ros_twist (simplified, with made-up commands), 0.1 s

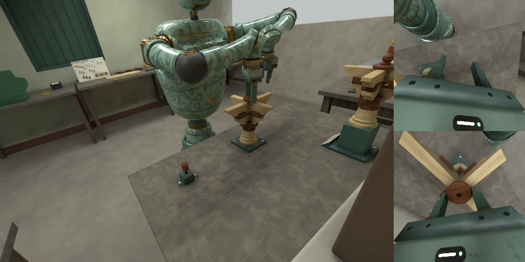R 394 -24 235, 0 -1 -100, -77 64 -1, 56. L 329 176 239, -18 12 -98, 57 82 0, 60. Base. Camera 788 -667 510, -67 55 -50, 68 72 -11

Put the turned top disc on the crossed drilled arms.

right_twist: {linear: {x: -0.001, y: 0.003, z: -0.014}, angular: {x: 0.00, y: 0.00, z: 0.00}}
right_gripper: {position: 0.046}
left_twist: {linear: {x: 0.000, y: 0.000, z: 0.000}, angular: {x: 0.00, y: 0.00, z: 0.00}}
left_gripper: {position: 0.060}
cmd_vel: {linear: {x: 0.000, y: 0.000}, angular: {z: 0.00}}
